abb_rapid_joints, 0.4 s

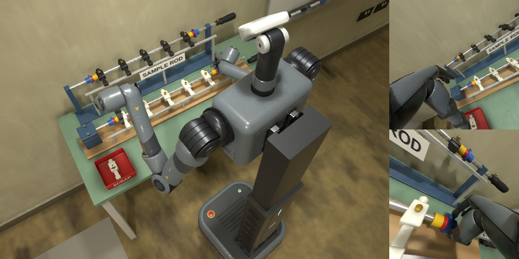R joints 3 21 -18 94 -8 -64 50, 557 -296 90, 0 -3 -100, 91 -41 1, 10, tips 16 28 123, 25 63 124, 6 45 63, -14 43 56. L joints 8 20 13 137 24 -109 8, 468 337 372, 0 0 -100, -100 0 0, 96, tips 17 13 122, 29 -106 123, 6 -107 125, -18 -107 121. Torso joints 834. Base. Camera -323 515 1390, 44 -30 -85, -63 -78 -4
T_ROB_R: MoveAbsJ [2.7,20.7,-18.4,93.6,-8.3,-64.2,50.0], vmax, fine, tool0;
T_ROB_R: g_MoveTo 9.8;
T_ROB_R: Set_thumb [16.0,27.9,123.3];
T_ROB_R: Set_index [25.0,63.4,124.2];
T_ROB_R: Set_middle [5.6,45.0,63.4];
T_ROB_R: Set_ring [-13.6,43.2,56.4];
T_ROB_L: MoveAbsJ [8.3,20.5,12.9,136.7,24.0,-108.6,8.3], vmax, fine, tool0;
T_ROB_L: g_MoveTo 96.0;
T_ROB_L: Set_thumb [16.9,12.7,122.0];
T_ROB_L: Set_index [29.1,-106.0,123.5];
T_ROB_L: Set_middle [5.6,-106.9,124.6];
T_ROB_L: Set_ring [-18.0,-107.0,121.0];
Set_torso [833.8];
Set_base [0.0,0.0,0.0];

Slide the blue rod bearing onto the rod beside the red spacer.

T_ROB_R: MoveAbsJ [3.4,19.8,-19.3,93.1,-9.4,-64.7,50.8], vmax, fine, tool0;
T_ROB_R: g_MoveTo 0.0;
T_ROB_R: Set_thumb [21.7,51.3,115.6];
T_ROB_R: Set_index [23.1,43.2,116.4];
T_ROB_R: Set_middle [5.6,44.6,63.7];
T_ROB_R: Set_ring [-13.5,43.2,56.5];
T_ROB_L: MoveAbsJ [8.3,20.5,13.0,136.6,24.0,-108.6,8.3], vmax, fine, tool0;
Set_base [-0.1,0.0,0.0];
